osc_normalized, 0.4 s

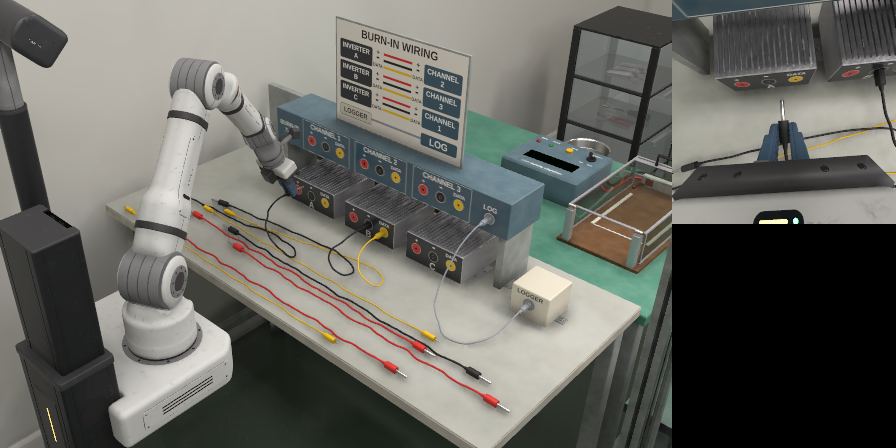R 649 227 113, 43 -1 -90, -3 -100 0, 14. Camera -623 -1156 1173, 61 59 -53, 69 -73 -1

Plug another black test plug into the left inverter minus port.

[0.189, 0.126, -0.324, 0.003, -0.006, 0.013, 1.00]
